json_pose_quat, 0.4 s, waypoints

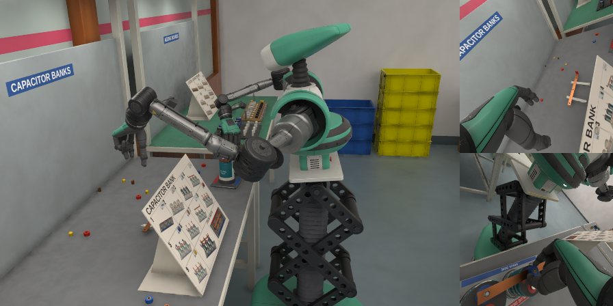R 323 -247 140, 1 1 -100, -55 83 0, 8, tips 17 30 124, 15 63 125, 7 44 70, -10 41 62, -22 41 56. L 519 418 345, 0 0 -100, -76 65 -1, 73, tips 15 -3 125, 24 -91 126, 6 -91 126, -10 -40 66, -21 -39 59. Base. Camera 58 1493 784, 15 -92 -36, -99 -15 -3
{"right": {"position": [0.323, -0.247, 0.140], "rotation": [0.006, -0.290, 0.957, 0.001], "gripper": 0.008, "thumb": [0.017, 0.030, 0.124], "index": [0.015, 0.063, 0.125], "middle": [0.007, 0.044, 0.070], "ring": [-0.010, 0.041, 0.062], "little": [-0.022, 0.041, 0.056]}, "left": {"position": [0.519, 0.418, 0.345], "rotation": [0.001, -0.420, 0.907, -0.003], "gripper": 0.073, "thumb": [0.015, -0.003, 0.125], "index": [0.024, -0.091, 0.126], "middle": [0.006, -0.091, 0.126], "ring": [-0.010, -0.040, 0.066], "little": [-0.021, -0.039, 0.059]}, "base": [0.000, 0.000, 0.000]}

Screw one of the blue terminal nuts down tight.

{"right": {"rotation": [0.008, -0.287, 0.958, 0.000], "gripper": 0.012, "thumb": [0.006, 0.029, 0.124], "index": [0.024, 0.065, 0.125], "middle": [0.007, 0.044, 0.069], "little": [-0.021, 0.041, 0.055]}, "left": {"rotation": [-0.001, -0.420, 0.908, -0.007], "little": [-0.022, -0.039, 0.058]}}
